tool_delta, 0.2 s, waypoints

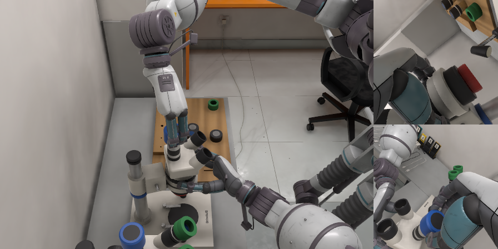R -36 662 649, -2 100 1, 24 2 -97, 41, tips 20 26 153, 34 87 155, 8 87 154. L -9 827 654, -99 -10 3, -3 0 -100, 81, tips 21 -7 153, 34 -109 155, 9 -109 154. Base. Camera 1893, 0 70 71, 100 0 0

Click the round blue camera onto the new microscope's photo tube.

R500499509499500500485t502529492i498485496m500485495 L500500500501501500485t502472498i500513500m501513499 B500500500
